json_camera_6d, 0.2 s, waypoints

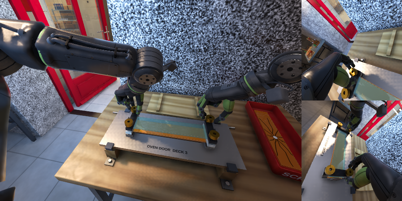R 206 56 419, 0 80 60, -84 -33 44, 29, tips 15 25 124, 24 69 126, 6 69 125, -10 41 65, -21 39 59. L -62 30 458, 0 81 59, 65 45 -62, 29, tips 15 -25 124, 24 -68 125, 6 -68 125, -10 -40 65, -22 -39 58. Base. Camera 430, 0 -80 -59
{"right": {"position": [0.206, 0.056, 0.419], "rotation": [-0.546, 0.500, -0.672, -0.838, -0.328, 0.437], "gripper": 0.029, "thumb": [0.015, 0.025, 0.124], "index": [0.024, 0.069, 0.126], "middle": [0.006, 0.069, 0.125], "ring": [-0.010, 0.041, 0.065], "little": [-0.021, 0.039, 0.059]}, "left": {"position": [-0.062, 0.030, 0.458], "rotation": [0.764, -0.379, 0.523, 0.646, 0.451, -0.616], "gripper": 0.029, "thumb": [0.015, -0.025, 0.124], "index": [0.024, -0.068, 0.125], "middle": [0.006, -0.068, 0.125], "ring": [-0.010, -0.040, 0.065], "little": [-0.022, -0.039, 0.058]}, "base": [0.000, 0.000, 0.000]}

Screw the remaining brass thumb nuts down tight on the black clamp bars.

{"right": {"position": [0.206, 0.058, 0.419], "rotation": [-0.102, 0.594, -0.798, -0.995, -0.065, 0.078], "gripper": 0.029, "thumb": [0.015, 0.025, 0.124], "index": [0.024, 0.069, 0.126], "middle": [0.006, 0.068, 0.125], "ring": [-0.010, 0.040, 0.066], "little": [-0.021, 0.039, 0.059]}, "left": {"position": [-0.062, 0.029, 0.458], "rotation": [0.392, -0.539, 0.746, 0.920, 0.233, -0.315], "gripper": 0.029, "thumb": [0.014, -0.025, 0.124], "index": [0.024, -0.068, 0.125], "middle": [0.006, -0.067, 0.125], "ring": [-0.010, -0.040, 0.066], "little": [-0.021, -0.039, 0.059]}, "base": [0.000, 0.000, 0.000]}
